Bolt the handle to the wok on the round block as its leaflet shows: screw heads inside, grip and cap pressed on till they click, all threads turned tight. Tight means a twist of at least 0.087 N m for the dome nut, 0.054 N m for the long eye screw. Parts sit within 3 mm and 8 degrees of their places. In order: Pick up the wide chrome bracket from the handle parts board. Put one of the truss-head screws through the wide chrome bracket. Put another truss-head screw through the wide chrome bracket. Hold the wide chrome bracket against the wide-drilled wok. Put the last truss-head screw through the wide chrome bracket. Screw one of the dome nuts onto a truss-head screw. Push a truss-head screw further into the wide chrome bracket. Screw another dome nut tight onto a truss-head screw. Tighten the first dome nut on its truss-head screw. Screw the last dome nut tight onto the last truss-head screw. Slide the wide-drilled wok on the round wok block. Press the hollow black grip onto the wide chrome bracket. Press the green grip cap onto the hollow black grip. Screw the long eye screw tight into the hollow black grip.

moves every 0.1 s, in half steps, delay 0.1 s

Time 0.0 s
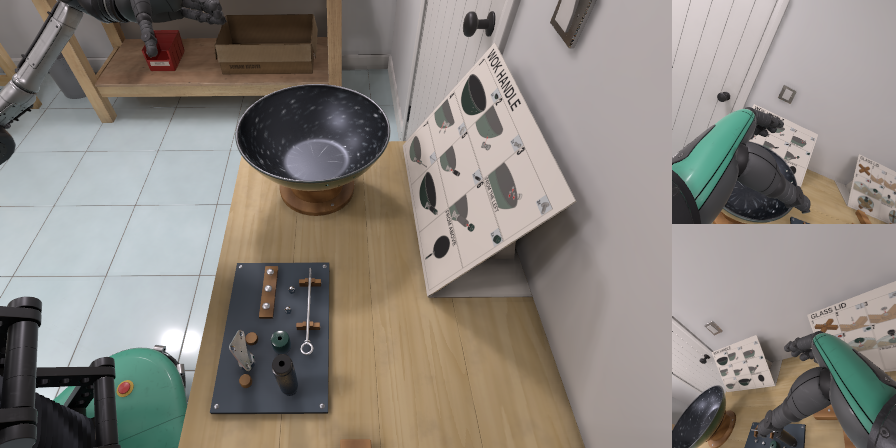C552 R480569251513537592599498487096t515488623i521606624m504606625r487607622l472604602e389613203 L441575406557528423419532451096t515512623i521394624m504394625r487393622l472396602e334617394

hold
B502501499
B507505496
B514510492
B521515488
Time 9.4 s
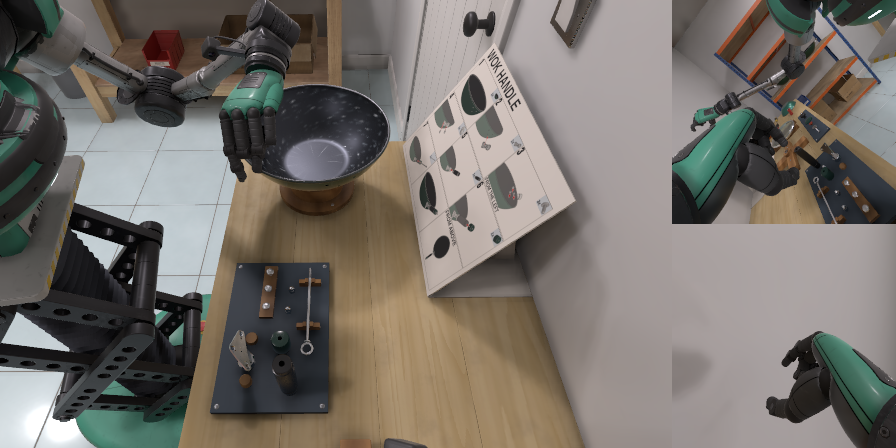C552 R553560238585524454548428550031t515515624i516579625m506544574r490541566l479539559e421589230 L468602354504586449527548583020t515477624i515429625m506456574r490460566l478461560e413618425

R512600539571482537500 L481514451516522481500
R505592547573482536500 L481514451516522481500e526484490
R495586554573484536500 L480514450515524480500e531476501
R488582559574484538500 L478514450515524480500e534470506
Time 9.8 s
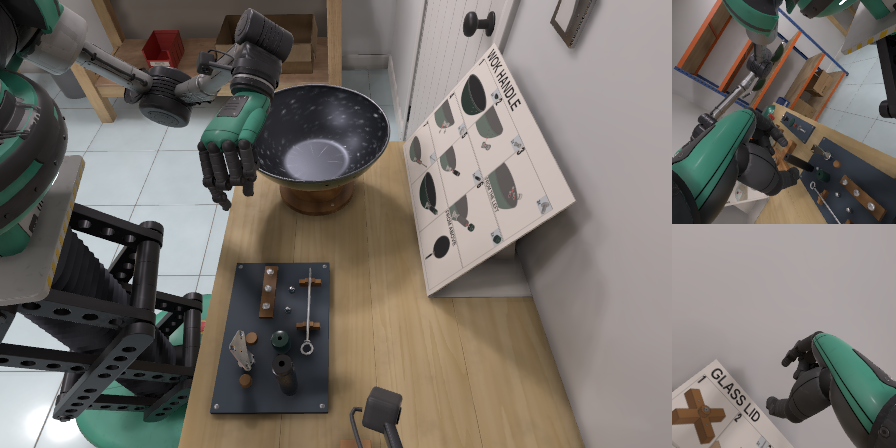C552 R555583246577562485564426520031t515515624i516579625m506544574r490541566l479539559e421582227 L464605344509591458546533582020t515477624i515429625m506456574r490460566l478461560e418615421

R486580562572484539500 L478514450516522481500e535466503
R481568562570484540500 L479514452516520481500e537464498
R478556560566486540500 L481514456514520482500e535464494
R481532540543492526500e505500502 L486510471509514487500e522478496
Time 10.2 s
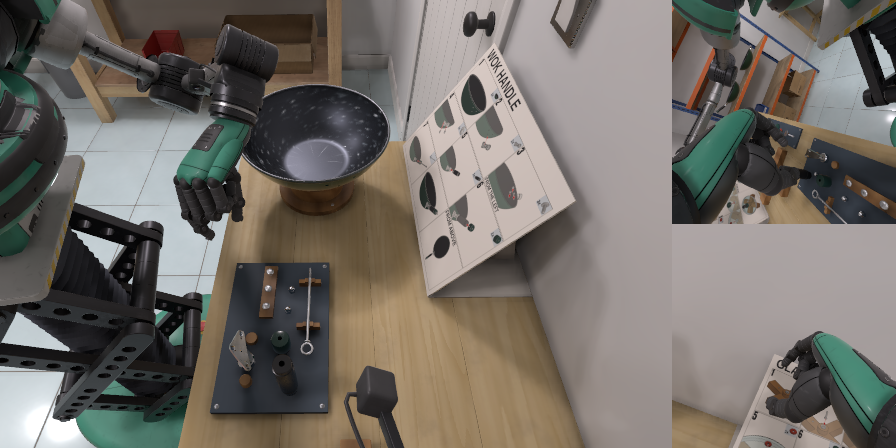C552 R551600261556577529582443493031t515515624i516579625m506544574r490541566l479539559e423576226 L460609334516593467563516576020t515477624i515429625m506456574r490460566l478461560e425608422

R492510520519496511500 Le510490497
hold
hold
hold
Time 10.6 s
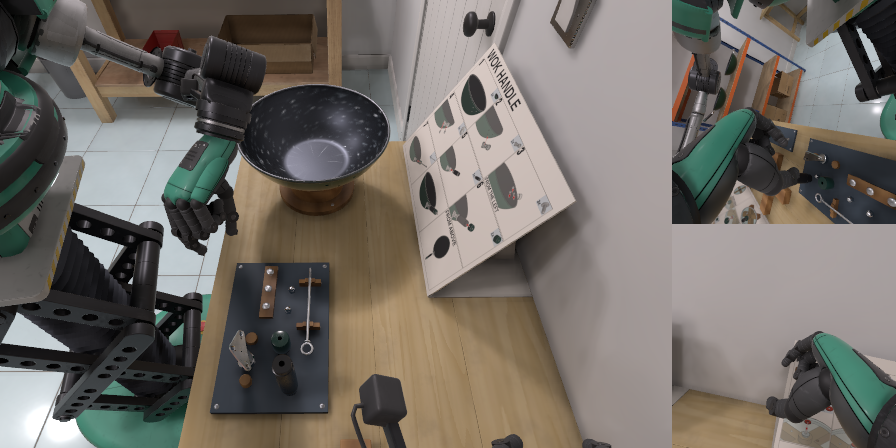C552 R548604266545576547588455486031t515515624i516579625m506544574r490541566l479539559e423576226 L458610330519593470568509573020t515477624i515429625m506456574r490460566l478461560e428605421

hold
R486520527527494518500 L492506479505510493500
R473540555555490536500 L483512459513518485500
R462542569568486545500 L479516448517522481500
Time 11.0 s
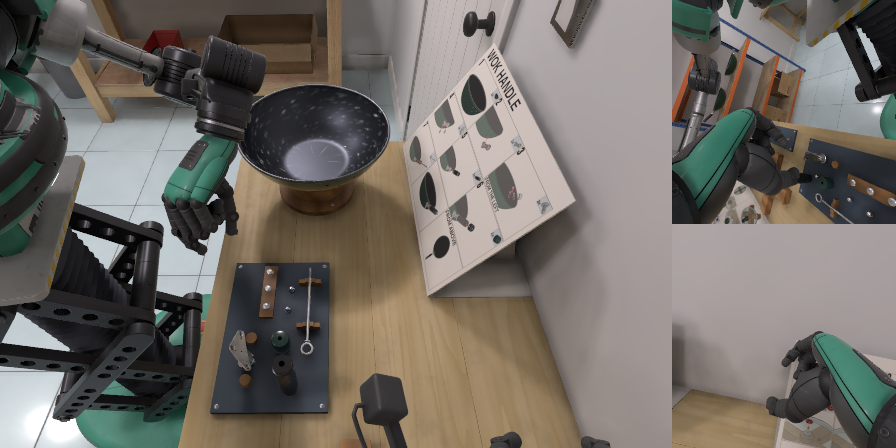C552 R547605268542575552590460485031t515515624i516579625m506544574r490541566l479539559e424577226 L458611329520593471570507571020t515477624i515429625m506456574r490460566l478461560e429605420

R459532566567486548500 L479516448517522481500
R455522564565484548500 L478516450516522481500
R452516563564482551500 L478516455516522481500
R451506559564480551500 L486520462513518485500
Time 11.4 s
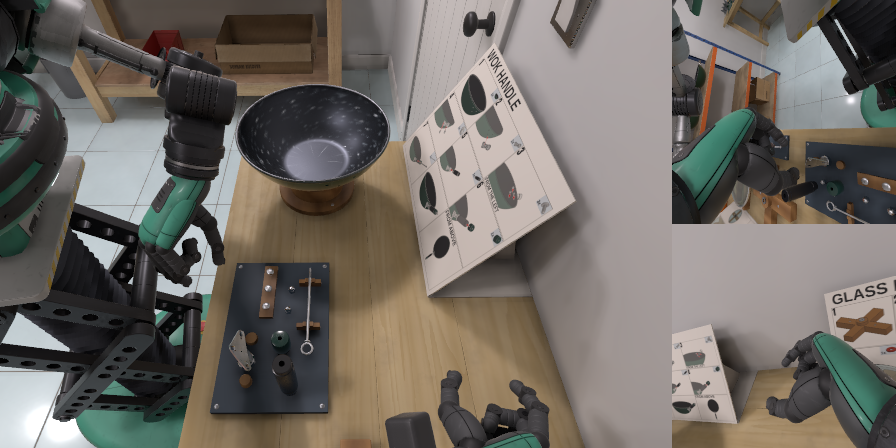C552 R538612284513551585599500484031t515515624i516579625m506544574r490541566l479539559e425585230 L454614319529593478580489559020t515477624i515429625m506456574r490460566l478461560e434601411

R450498553563480552500 L492526470508512489500
R447492547561478553500 L502532481504506494500
R447488543559476554500 L506536490
R448480536558474552500 L509536496
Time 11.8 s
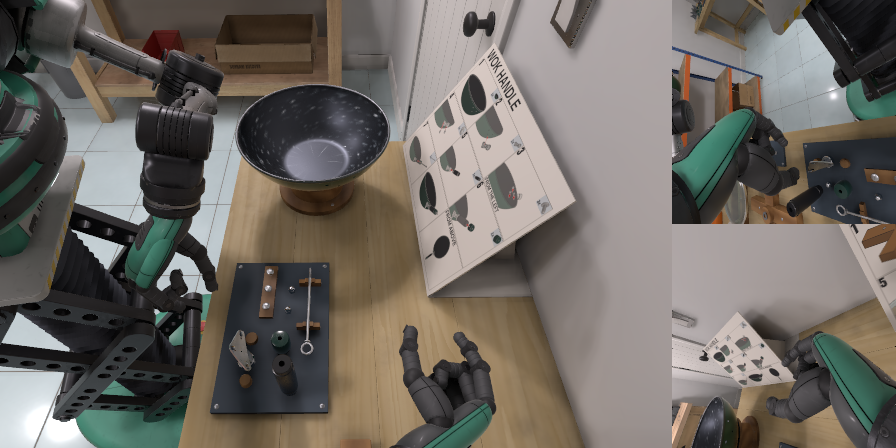C552 R527610295489508599592539507031t515515624i516579625m506544574r490541566l479539559e425593234 L452619312535592482584478550020t515477624i515429625m506456574r490460566l478461560e436599405

R450474524556470553500 L511536495
R449470518556468553500e501546535 L511536495
R450468511556466553500e496566551 L511538495
R449468500556462551500e495574564 L511538495
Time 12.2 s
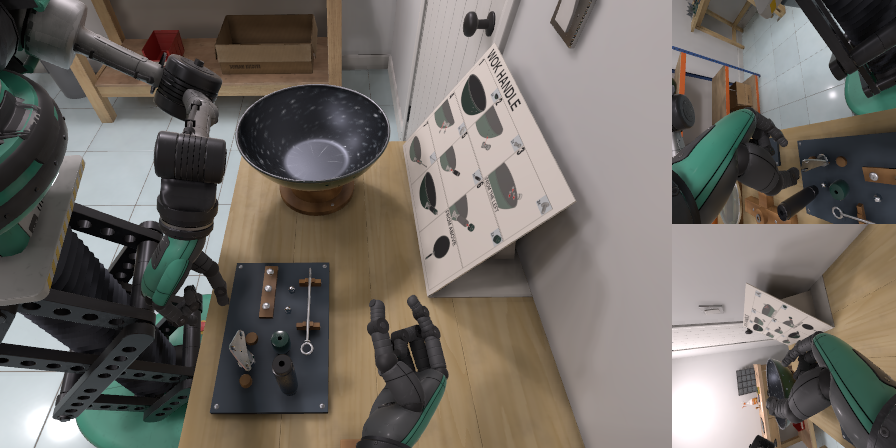C552 R516603301476462589568559543031t515515624i516579625m506544574r490541566l479539559e425600239 L454627311535592481584478550020t515477624i515429625m506456574r490460566l478461560e435601404

R453468489554460547500e498568570 L509536496
R461474488544464536500e499550558 L507528497
R472480491533474526500e498534543 L505520497
R485488496518484514500e499518525 L504510498
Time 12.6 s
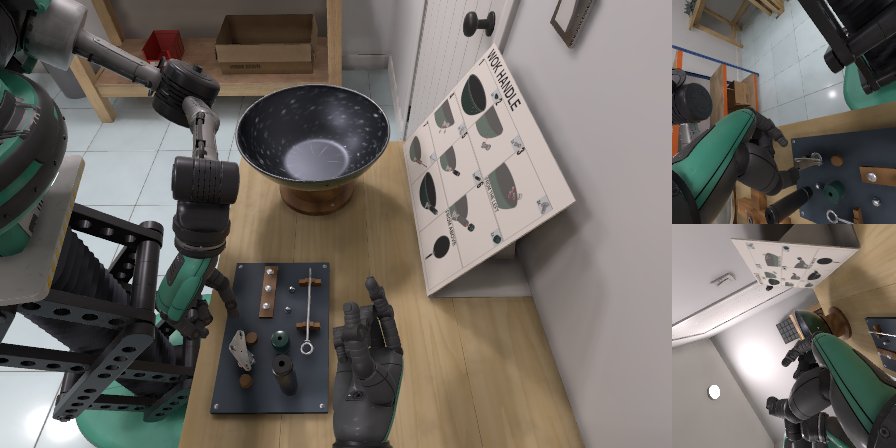C552 R506595299476425562533554578031t515515624i516579625m506544574r490541566l479539559e424613251 L456634310535592481584478550020t515477624i515429625m506456574r490460566l478461560e434603404

hold
hold
R500500500500500500500
hold
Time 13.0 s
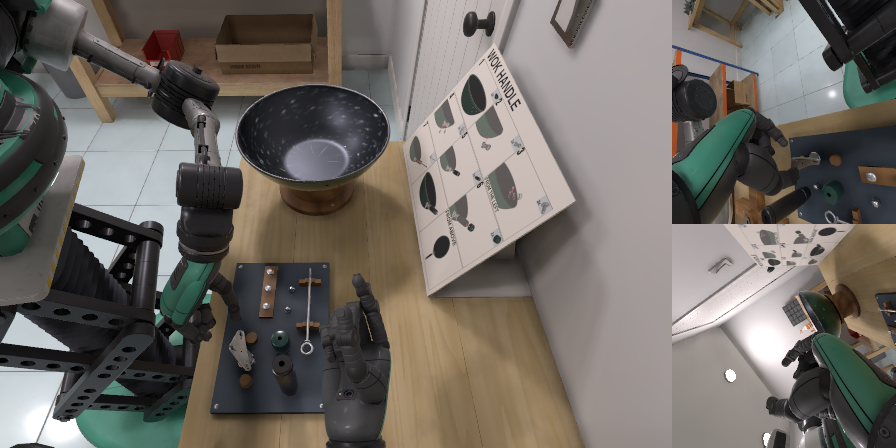C552 R504593298477419554524549584031t515515624i516579625m506544574r490541566l479539559e424616254 L457636310535592481584478550020t515477624i515429625m506456574r490460566l478461560e433603404

hold
R501498502 L504516489500506500500t500494500i499504500e506492495
L508532479500512500500e514482487
L511538477500510500500i500505500e515478486
L511534481498506501500t500497499l501500499e513478489
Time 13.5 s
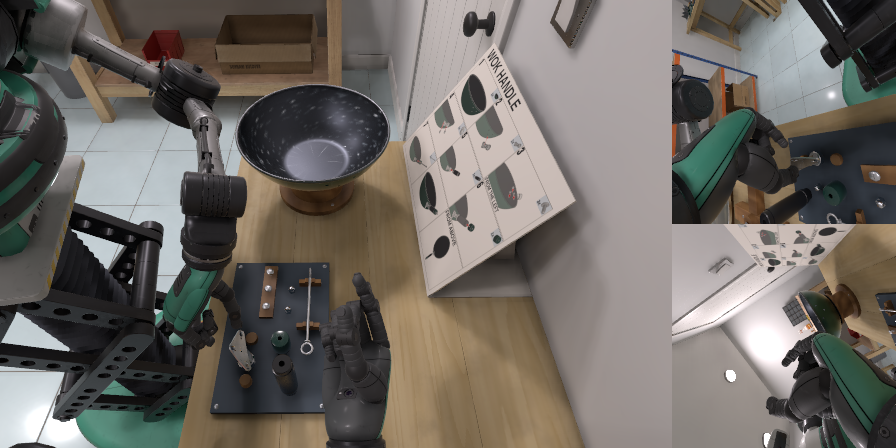C552 R504593298477419554524549584031t515515624i516579625m506544574r490541566l479539559e424616254 L458639308534592480586478546015t515474624i515431625m506456574r490460566l478461560e435601402

L508526489498504501500t501491498i502509498m500500498r500500498l501500498e511484495
L505516496t500498500i500502500m499500500r500500499l501500500e508488498
Lt500495499i500506499m500500499r500500499l500500499
Lt499505501i499496501m500500501r500500501l500500501
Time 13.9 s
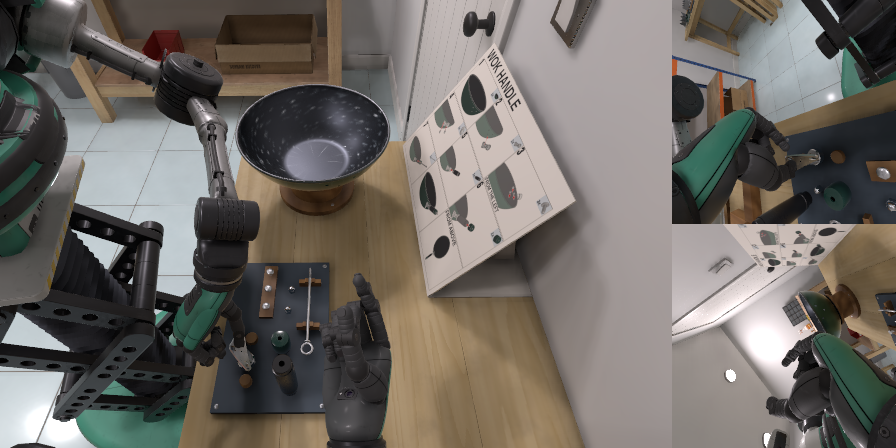C552 R504593298477419554524549584031t515515624i516579625m506544574r490541566l479539559e424616254 L459645305533592479587479544005t516467623i516438624m506457573r490460565l479461559e437598401

hold
hold
Lt500496500i500504500
Lt500495500i500504500
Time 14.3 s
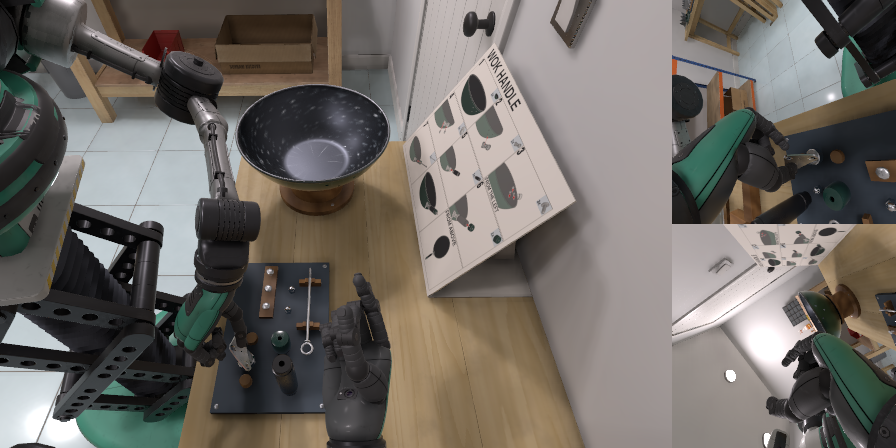C552 R504593298477419554524549584031t515515624i516579625m506544574r490541566l479539559e424616254 L459645305533592478587479544010t515471624i515435625m506456574r490460566l479461560e437598401

Li500505500
Lt500496500i500505500
Lt500497500
Lt500497500i501505500
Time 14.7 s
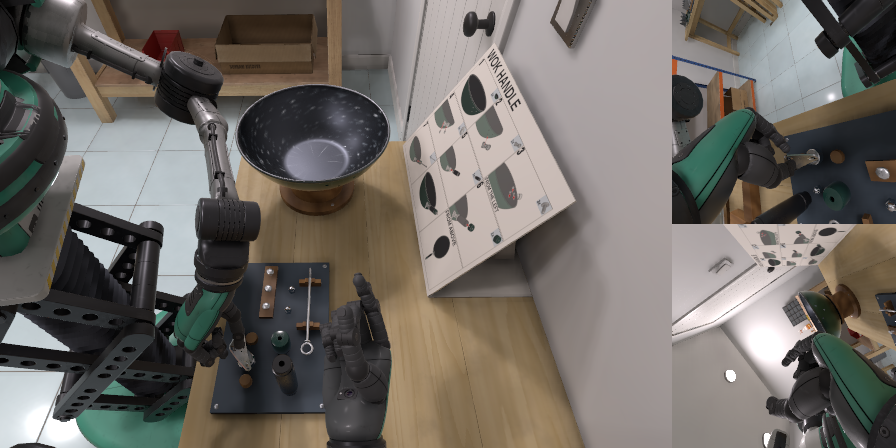C552 R504593298477419554524549584031t515515624i516579625m506544574r490541566l479539559e424616254 L459645305533592478587479544003t515466624i516440626m506456574r490460566l479461560e437598401

Lt500496500i501505500
Li501505500
Lt500496500i500505500
Lt500496500
